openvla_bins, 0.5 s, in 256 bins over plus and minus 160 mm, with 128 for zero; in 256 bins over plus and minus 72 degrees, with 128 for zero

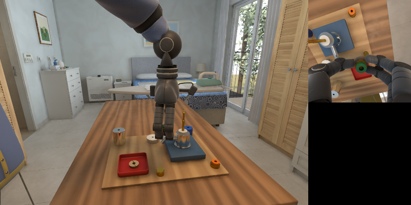R 40 98 507, 1 96 29, -21 28 -94, 23, tips 0 -23 158, 15 23 160, -15 23 159. Base. Camera 1197, -1 -96 -28

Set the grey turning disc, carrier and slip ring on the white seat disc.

165 73 169 128 159 137 15 128 128 128 128 128 128 128 128 128 128 128 128
